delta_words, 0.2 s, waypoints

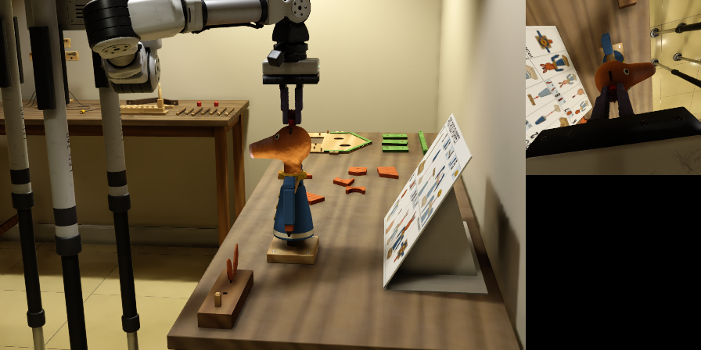R 53 295 1544, 0 100 0, -99 0 16, 15. Base. Camera 594, -1 26 97, 100 2 0

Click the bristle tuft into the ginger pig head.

R up 3 close 15
